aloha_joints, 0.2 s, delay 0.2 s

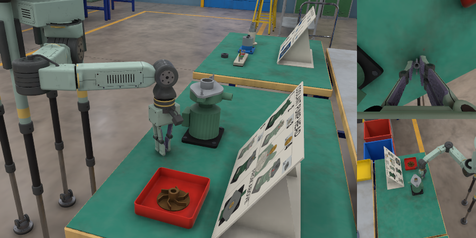R joints 55 94 -89 106 -86 89 69, 713 -10 19, 0 0 -100, -29 -96 0, 14. Torso joints 583. Base. Camera 1318 -735 585, -54 71 -44, 79 62 3
[0.953, 1.638, -1.560, 1.856, -1.500, 1.560, 1.197, 0.12, 0.583, 0.000, 0.000, 0.000]

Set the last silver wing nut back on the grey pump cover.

[0.949, 1.689, -1.501, 1.844, -1.437, 1.606, 1.190, 0.06, 0.583, 0.000, 0.000, 0.000]
